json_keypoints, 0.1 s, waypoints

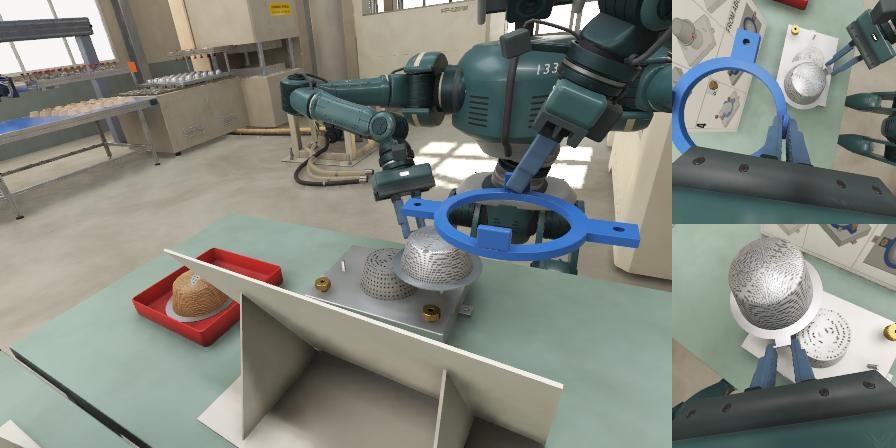R 427 -107 119, 42 39 -82, 68 -74 -1, 21. L 549 79 288, 1 -43 -90, -100 0 -1, 7. Base. Camera 1037 129 478, -74 -50 -45, -51 85 -11
{"right": {"points": [377.0, -153.9, 216.8, 413.5, -91.8, 118.7, 441.0, -121.7, 118.4]}, "left": {"points": [548.5, 129.6, 396.4, 535.8, 78.5, 287.8, 563.1, 78.6, 287.9]}, "base": [0.0, 0.0, 0.000]}

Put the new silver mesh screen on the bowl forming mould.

{"right": {"points": [374.2, -218.9, 217.0, 415.2, -163.2, 118.4, 429.3, -177.5, 118.2]}, "left": {"points": [547.9, 129.9, 396.9, 539.5, 78.8, 288.2, 559.5, 78.9, 288.5]}, "base": [-0.4, 0.3, 0.000]}
